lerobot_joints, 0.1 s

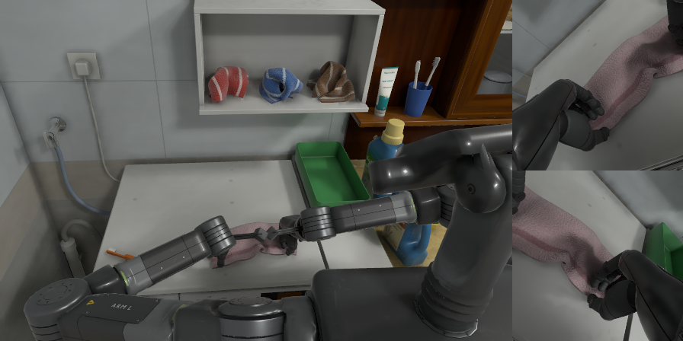R joints 85 6 -103 95 40 -73 89, 469 98 16, 4 1 -100, 98 22 5, 11, tips 16 35 123, 21 60 125, 4 62 125, -12 58 122, -28 60 110. L joints 49 67 -63 125 33 -70 67, 438 279 19, 4 1 -100, -99 -9 -4, 19, tips 15 -29 125, 21 -64 126, 4 -64 125, -13 -65 121, -28 -67 109. Torso joints 293. Base. Camera -252 249 786, 81 -7 -58, -6 -100 3
{"right_j1.pos": 84.8, "right_j2.pos": 6.0, "right_j3.pos": -102.7, "right_j4.pos": 94.9, "right_j5.pos": 40.3, "right_j6.pos": -72.5, "right_j7.pos": 89.5, "right_grip.pos": 11, "right_thumb_x.pos": 15.7, "right_thumb_y.pos": 35.3, "right_thumb_z.pos": 123.0, "right_index_x.pos": 20.8, "right_index_y.pos": 60.5, "right_index_z.pos": 124.9, "right_middle_x.pos": 3.9, "right_middle_y.pos": 61.8, "right_middle_z.pos": 124.8, "right_ring_x.pos": -12.4, "right_ring_y.pos": 57.6, "right_ring_z.pos": 121.7, "right_little_x.pos": -27.6, "right_little_y.pos": 59.6, "right_little_z.pos": 109.5, "left_j1.pos": 48.5, "left_j2.pos": 66.5, "left_j3.pos": -62.7, "left_j4.pos": 124.8, "left_j5.pos": 32.9, "left_j6.pos": -70.0, "left_j7.pos": 67.0, "left_grip.pos": 20, "left_thumb_x.pos": 14.9, "left_thumb_y.pos": -29.5, "left_thumb_z.pos": 124.6, "left_index_x.pos": 20.6, "left_index_y.pos": -63.9, "left_index_z.pos": 125.7, "left_middle_x.pos": 4.1, "left_middle_y.pos": -64.0, "left_middle_z.pos": 125.3, "left_ring_x.pos": -12.6, "left_ring_y.pos": -64.9, "left_ring_z.pos": 121.3, "left_little_x.pos": -27.8, "left_little_y.pos": -67.2, "left_little_z.pos": 109.1, "t1.pos": 292.7, "forward.pos": 0.0, "left.pos": 0.0, "turn_left.pos": 0.0}

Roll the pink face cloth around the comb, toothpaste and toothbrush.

{"right_j1.pos": 84.7, "right_j2.pos": 6.0, "right_j3.pos": -102.8, "right_j4.pos": 94.8, "right_j5.pos": 40.4, "right_j6.pos": -72.4, "right_j7.pos": 89.4, "right_grip.pos": 13, "right_thumb_x.pos": 15.3, "right_thumb_y.pos": 34.4, "right_thumb_z.pos": 123.5, "right_index_x.pos": 20.9, "right_index_y.pos": 60.6, "right_index_z.pos": 125.3, "right_middle_x.pos": 3.9, "right_middle_y.pos": 61.1, "right_middle_z.pos": 125.3, "right_ring_x.pos": -12.4, "right_ring_y.pos": 56.6, "right_ring_z.pos": 121.6, "right_little_x.pos": -27.7, "right_little_y.pos": 58.3, "right_little_z.pos": 109.5, "left_j1.pos": 48.3, "left_j2.pos": 66.3, "left_j3.pos": -63.0, "left_j4.pos": 124.4, "left_j5.pos": 33.1, "left_j6.pos": -69.8, "left_j7.pos": 66.8, "left_grip.pos": 23, "left_thumb_x.pos": 14.8, "left_thumb_y.pos": -29.5, "left_thumb_z.pos": 124.5, "left_index_x.pos": 21.6, "left_index_y.pos": -66.8, "left_index_z.pos": 125.6, "left_middle_x.pos": 4.1, "left_middle_y.pos": -66.7, "left_middle_z.pos": 126.7, "left_ring_x.pos": -12.6, "left_ring_y.pos": -64.9, "left_ring_z.pos": 121.3, "left_little_x.pos": -27.8, "left_little_y.pos": -67.0, "left_little_z.pos": 109.1, "t1.pos": 292.5, "forward.pos": 0.0, "left.pos": 0.0, "turn_left.pos": 0.0}
